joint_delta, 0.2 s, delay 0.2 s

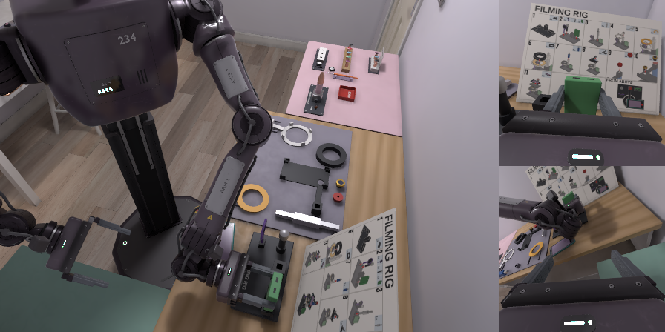R joints 94 88 -146 129 6 6 -102, 380 -165 136, 50 71 -50, 60 -70 -39, 110. L joints 59 4 -109 57 -20 -104 -33, 612 123 91, 72 70 -6, 70 -72 2, 59. Torso joints 782. Base. Camera 807 -78 833, -56 35 -75, 50 86 3

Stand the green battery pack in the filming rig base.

R500496501499501498503500 L498500494490503508504487 B500500500
